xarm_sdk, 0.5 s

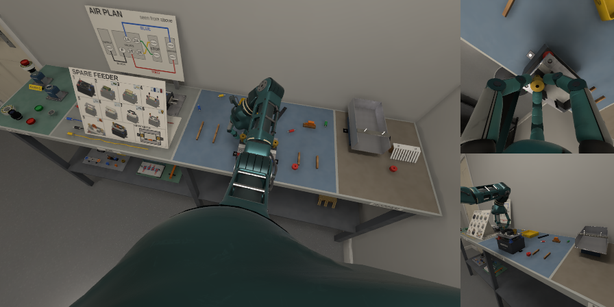R 573 -137 1008, 0 -1 -100, -20 -98 1, 25, tips 0 -20 153, 18 10 152, -18 11 152. Base. Camera 97 -11 1688, 51 -8 -86, -16 -99 0
arm.set_servo_cartesian([573.1, -137.3, 1008.3, 179.7, -0.2, -11.5])
arm.set_gripper_position(142)
arm.move_thumb(0.0, -20.1, 152.6)
arm.move_index(18.1, 10.4, 152.3)
arm.move_middle(-18.2, 10.5, 152.0)
base.move(0.0, 0.0, 0.0)

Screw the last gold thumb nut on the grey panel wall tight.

arm.set_servo_cartesian([573.0, -136.5, 1008.9, 180.1, -0.3, -25.0])
arm.set_gripper_position(33)
arm.move_thumb(0.0, -12.7, 150.1)
arm.move_index(8.5, 5.5, 149.4)
arm.move_middle(-10.0, 5.8, 148.9)
base.move(0.1, 0.0, 0.0)
